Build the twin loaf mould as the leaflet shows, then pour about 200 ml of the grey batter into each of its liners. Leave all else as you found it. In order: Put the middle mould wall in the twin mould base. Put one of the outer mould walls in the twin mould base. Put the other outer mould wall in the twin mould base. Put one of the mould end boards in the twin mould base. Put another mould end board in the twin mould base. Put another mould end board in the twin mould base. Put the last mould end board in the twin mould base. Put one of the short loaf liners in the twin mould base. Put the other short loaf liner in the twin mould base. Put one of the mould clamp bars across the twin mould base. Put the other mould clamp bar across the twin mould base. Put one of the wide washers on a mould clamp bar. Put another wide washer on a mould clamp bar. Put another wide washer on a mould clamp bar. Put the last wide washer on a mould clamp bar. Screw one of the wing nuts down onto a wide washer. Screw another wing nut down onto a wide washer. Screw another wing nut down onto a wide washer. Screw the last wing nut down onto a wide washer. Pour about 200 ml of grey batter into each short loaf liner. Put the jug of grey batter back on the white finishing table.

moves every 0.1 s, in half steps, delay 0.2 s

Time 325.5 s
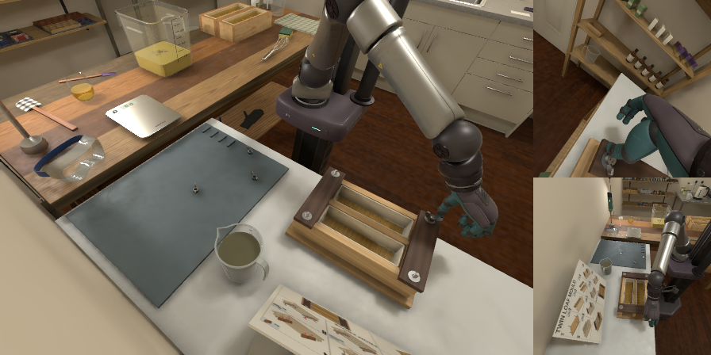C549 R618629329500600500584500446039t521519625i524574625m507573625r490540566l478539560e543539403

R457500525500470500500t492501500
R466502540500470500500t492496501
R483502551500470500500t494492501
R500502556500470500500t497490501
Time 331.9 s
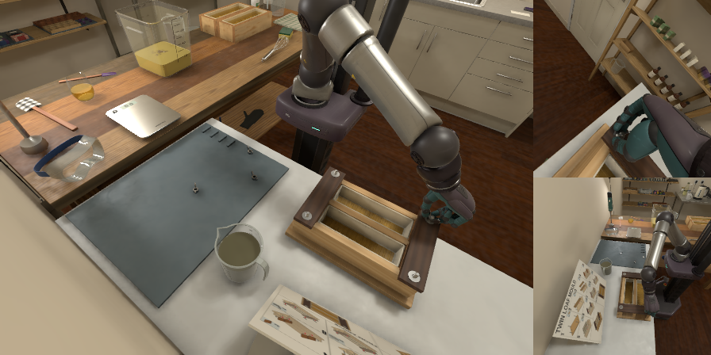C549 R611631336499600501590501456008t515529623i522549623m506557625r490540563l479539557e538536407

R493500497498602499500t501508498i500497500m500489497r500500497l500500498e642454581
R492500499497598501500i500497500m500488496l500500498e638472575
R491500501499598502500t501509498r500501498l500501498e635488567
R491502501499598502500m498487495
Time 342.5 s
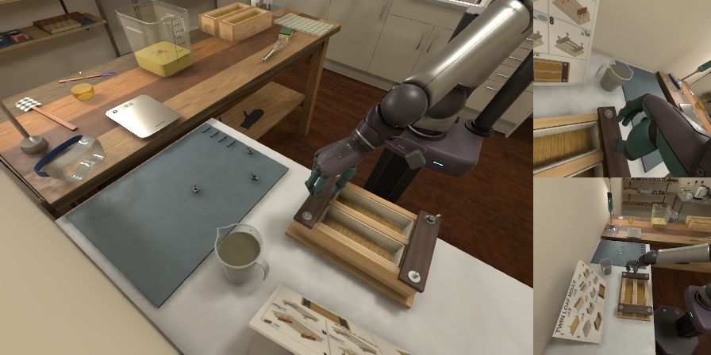C549 R540619345500600500404500472028t515525624i524568625m507569626r490540566l478539559e633522395

R354500548500512500500
R354500548
R354500548499508502500
R354498548497506501500
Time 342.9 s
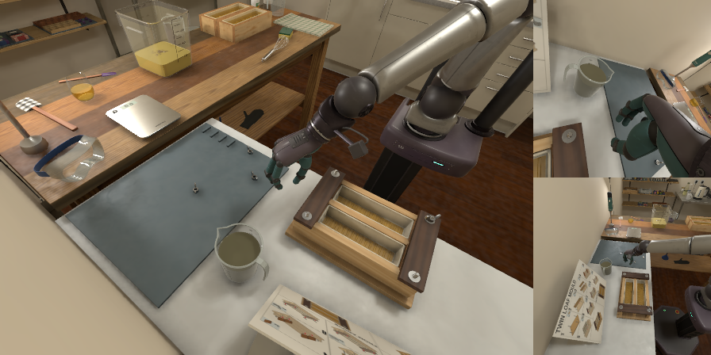C549 R514619352501600501402501479028t515525624i524568625m507569626r490540566l478539559e614528390

R357498547497506501500
R357498547499506502500
R357500547499506502500
R357508547499506502500
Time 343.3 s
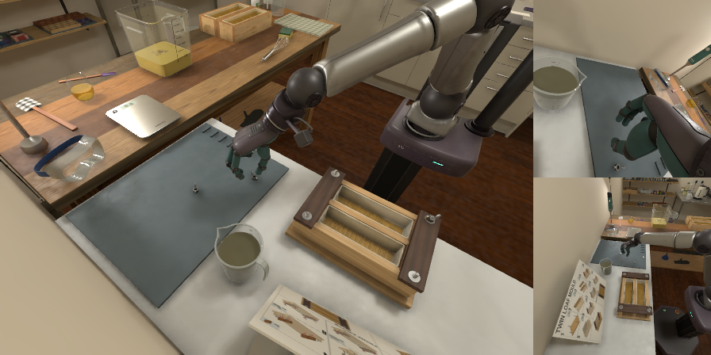C549 R491619359500600500402500482028t515525624i524568625m507569626r490540566l478539559e597536390

R360520544499506502500
R375544541500506500500
R395566534
R422588526499504502500
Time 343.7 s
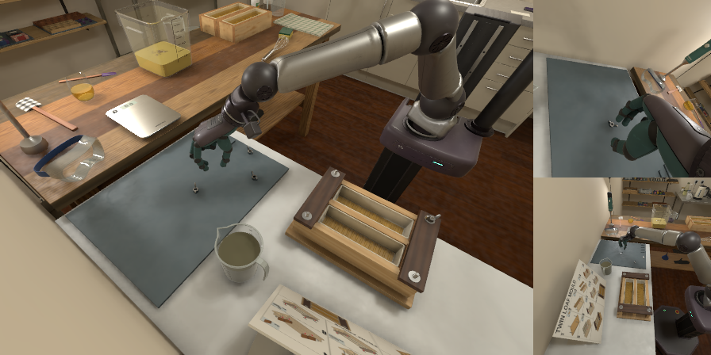C549 R472621365500600500401500485028t515525624i524568625m507569626r490540566l478539559e584546391

R447600519
R471598512
R487586505
R497560503
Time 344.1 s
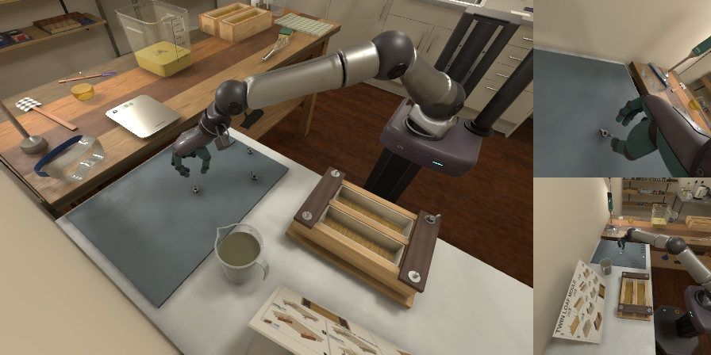C549 R459635369500600500401501487028t515525624i524568625m507569626r490540566l478539559e571561393

hold
hold
hold
hold
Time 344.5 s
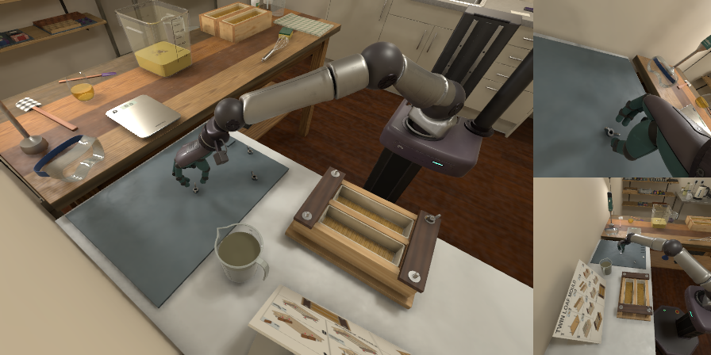C549 R458644370500600500401500487028t515525624i524568625m507569626r490540566l478539559e568567393

hold
hold
hold
R504496500
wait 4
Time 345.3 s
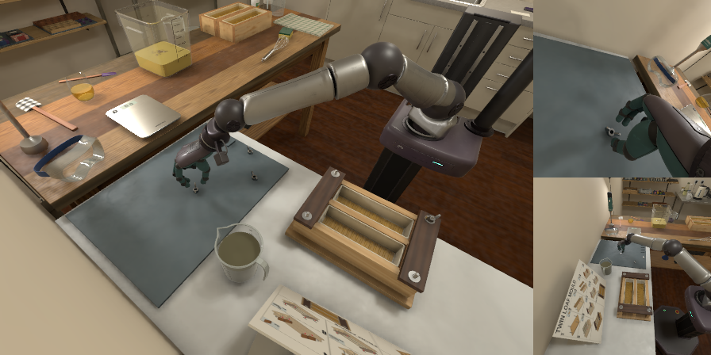C549 R458644370500600500401500487028t515525624i524568625m507569626r490540566l478539559e568566393

R500506500500494500500
R497514501500488500500
R497526501
R497532501
R502538501
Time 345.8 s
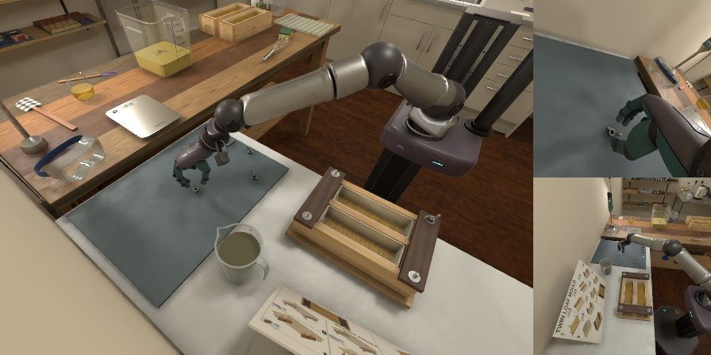C549 R458645369500600500401500485028t515525624i524568625m507569626r490540566l478539559e568567393

R502536501
R504526502
hold
hold
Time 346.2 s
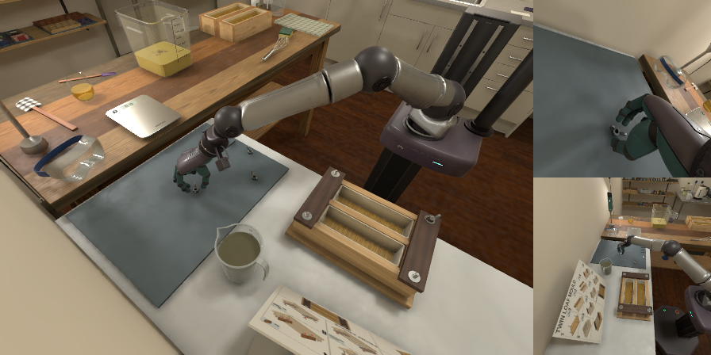C549 R457651369500600500402500482028t515525624i524568625m507569626r490540566l478539559e566570394

R502500501
hold
hold
Rt500505500i500495500m500494500
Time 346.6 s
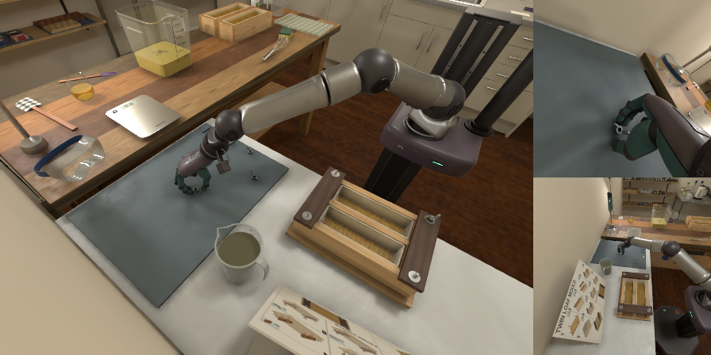C549 R457653370500600500402500482028t515525624i524568625m507569626r490540566l478539559e566571394

hold
Rt500505500i500495500m500494500
Rt500505500i500495500m500494500
Rt500504500i500495500m500494500
Rt500505500i500495500m500494500
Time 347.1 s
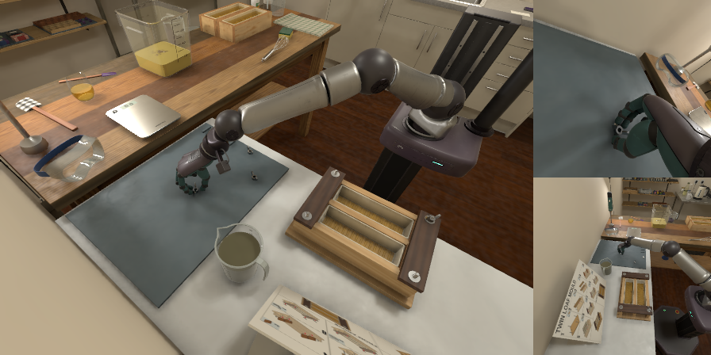C549 R457653370500600500402500482017t515530624i524563625m507562626r490540566l478539559e566571394

Rt500505500i500494500m500494500
Rt500500499i500494500m500499499
Rt500505498i499498499m500497498
Rt501511497i499498498m499495497r500500498l501500499
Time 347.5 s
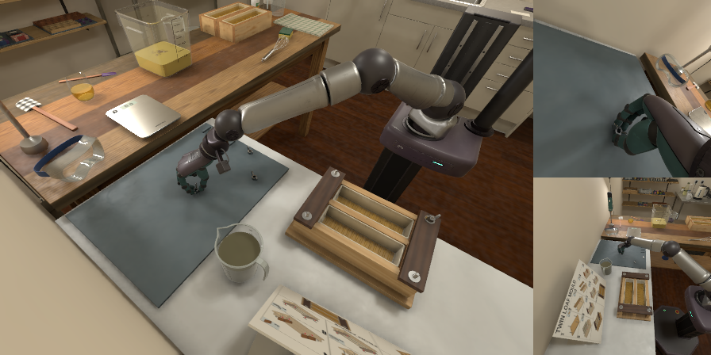C549 R457652370500600500402500482009t515533625i524557626m507557627r490540566l478539559e566571394

Rt501516495i499496497m499493497r500500497l501500497
Rt501512497i499496499m499494498r500500497
Ri499494498r500500497l501500497
R502494501r500500497
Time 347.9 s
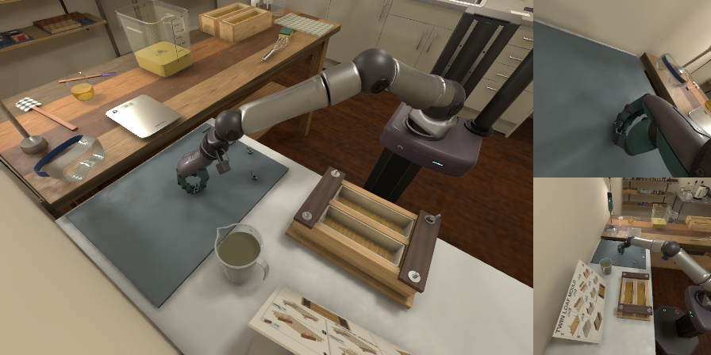C549 R457653370500600500402500482007t515534624i524557625m506557625r490540565l479539558e566571394

R502490501r500500497l500500498
R502480501r500500497l500500498
R502472501
R502468501r500501497l500501498
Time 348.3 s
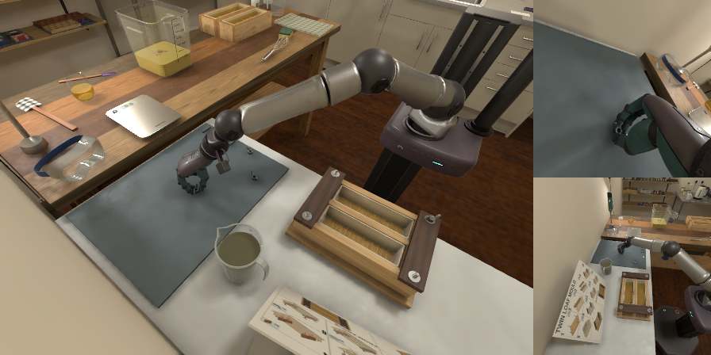C549 R457652370500600500402500482007t516534624i524557625m506556626r491540561l479539555e566570394

R502468501
R502474501
Rt500511496r499501499l500501499
hold
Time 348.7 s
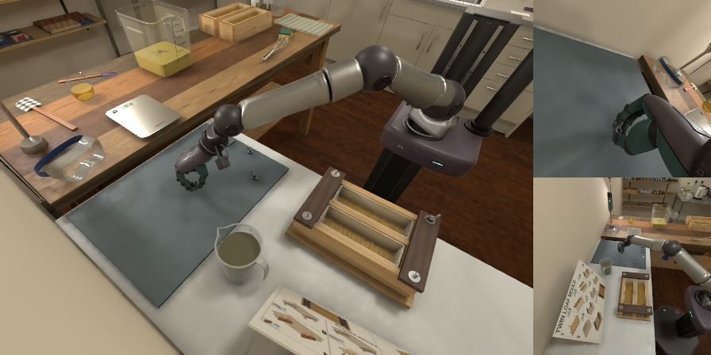C549 R457648370500600500402500482007t516534625i524557625m506556626r491541558l479540552e567568395

hold
Rt500511497r500501499l500501499
hold
R504494502
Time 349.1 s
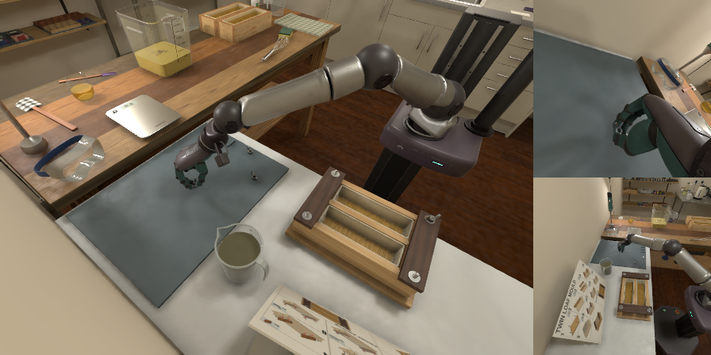C549 R457647370500600500402500482007t515534624i524557625m506556626r490541557l478541552e567568395

R504468502
R504436502
R502400501
R503374499
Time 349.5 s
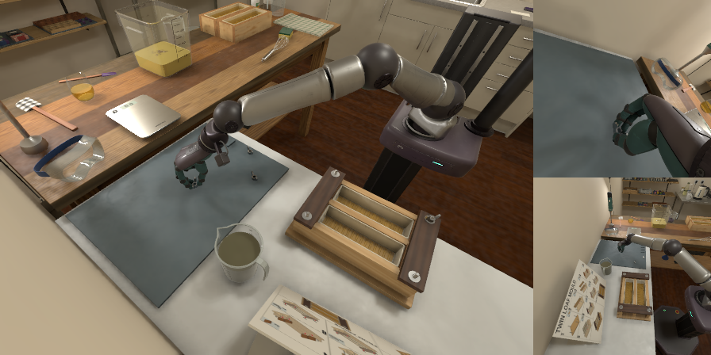C549 R457645370500600500402500482007t515534624i524557625m506556626r490542556l478542551e567567395

R504360502
R507354503
R522358509
R542368520
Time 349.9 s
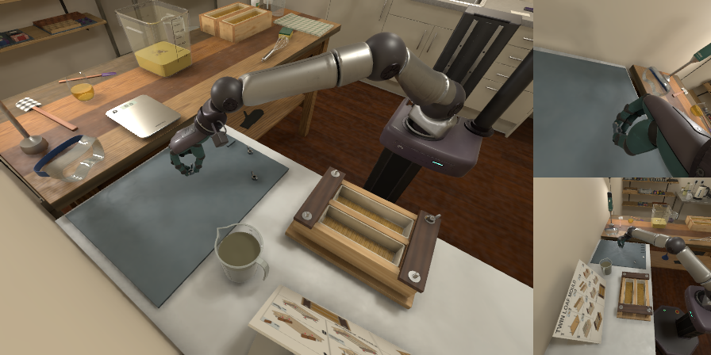C549 R457626369500600500402500482007t515534624i524557625m506556626r490542556l478542551e570561396

R573398533e572404509
R602432547501502498500
R624464552
R635482554500504500500
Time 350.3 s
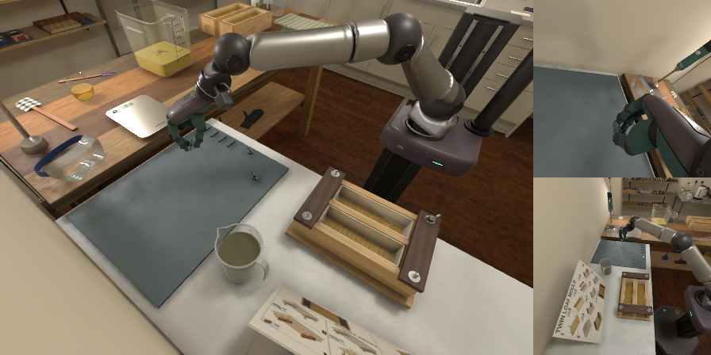C549 R464607373500600500402500482007t515534624i524557625m506556626r490542556l478542551e580547398

R642492549t500512496i498494498m500494497r500501499
R645498541500504500500t500514496i498493498m500493497
R647500533t501515495m500493496
R649502523
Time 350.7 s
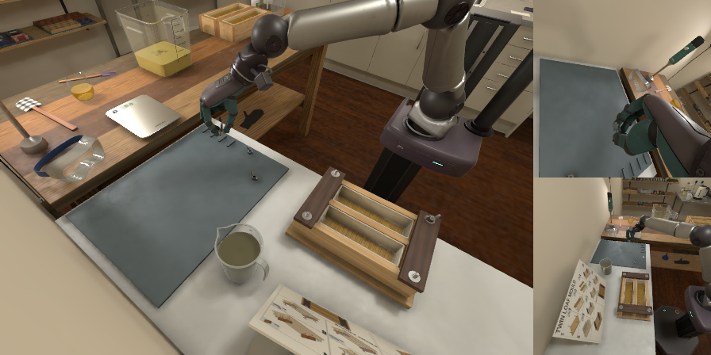C549 R484604380499600500401499484007t515534624i524557625m506556626r490543556l478542551e599531402

R648500514501504498500
R650500504m500493497
R648500494499504497500
R648502484
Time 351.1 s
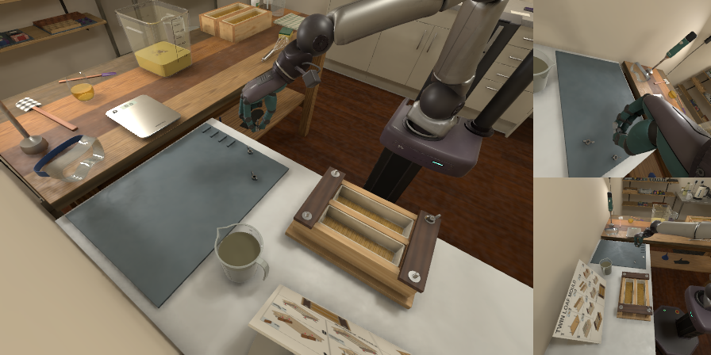C549 R507604384499600500401499486007t515535624i524557626m506556625r490543555l478542551e618521407

R645500474501504498500
R644502467
R641504459
R632508453500502500500
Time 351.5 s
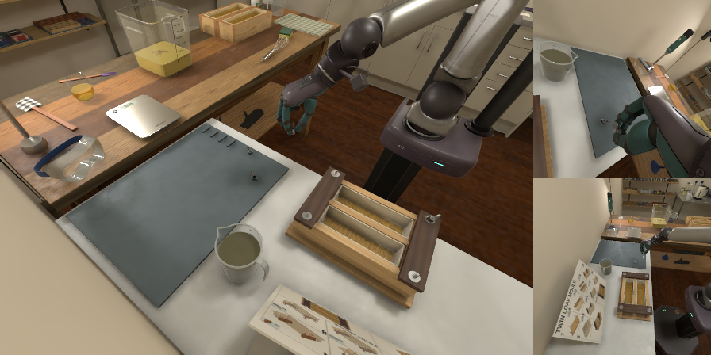C549 R527604382500600500401500488007t515535624i524557626m507557626r490543555l478542551e631518414

R614522456
R589536463500502500500
R563550474
R542558483
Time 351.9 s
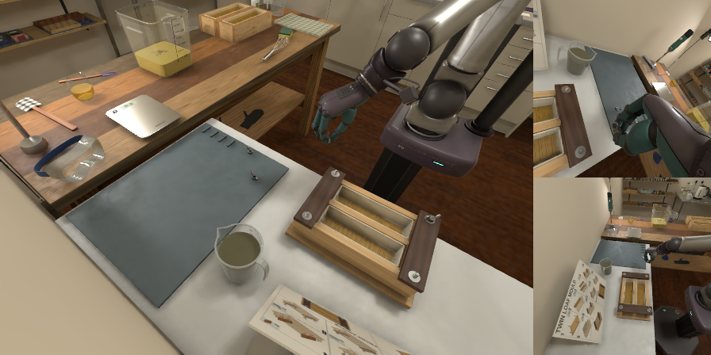C549 R548605375499600500401500489007t515535624i524557626m507557626r490543555l478542551e642517425

R525566491
R515568495
R507568499
R502562501498500499500
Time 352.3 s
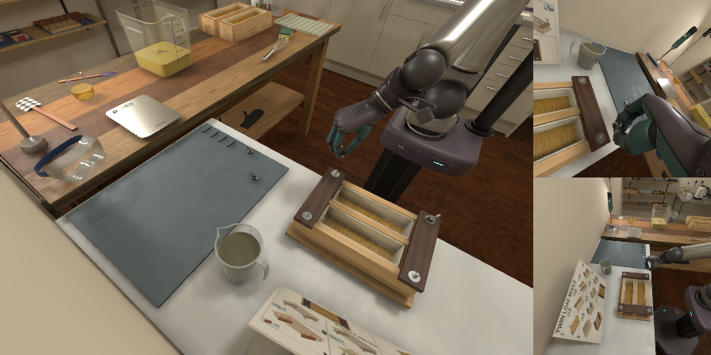C549 R556615371500600500401500489007t515535624i524557626m507557626r490543555l478542551e641517424

R501544503i498492497
hold
hold
hold
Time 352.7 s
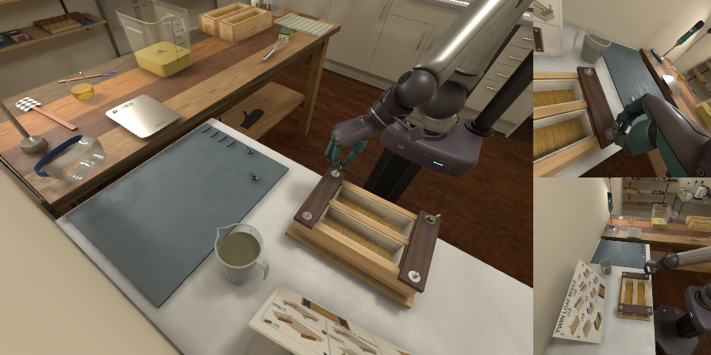C549 R557624371500600500401500489007t515535624i523557626m507557626r490543555l478542551e638517419

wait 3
R497500501
R497500503
hold
hold
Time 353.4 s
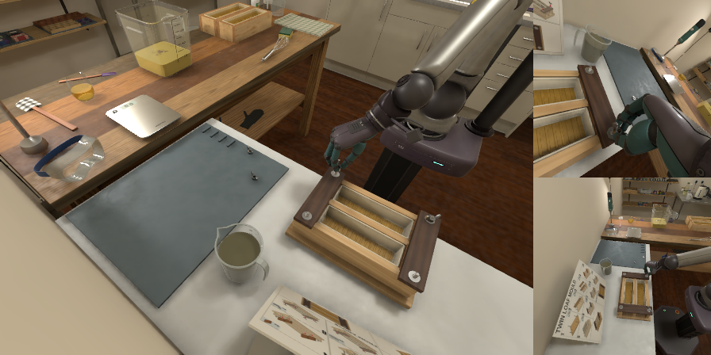C549 R557625371500600500401500489007t515535624i523557626m507557626r490543555l478542551e638517418

R499500502
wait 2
R500502500500502500500
R500506500
R500508500
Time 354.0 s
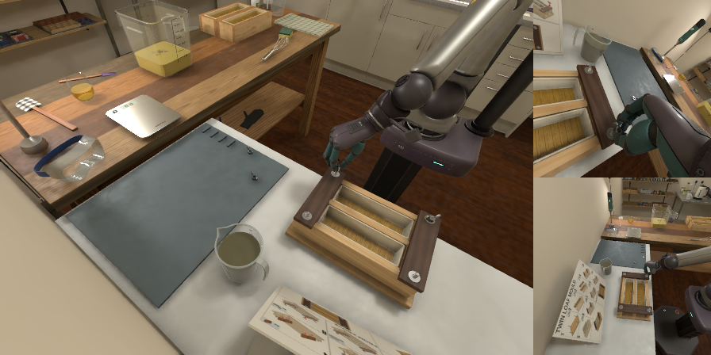C549 R556625371500600500401500489007t515535624i523557626m507557626r490543555l478542551e638517418

R501510503
R501508503
R501508503
R499506502
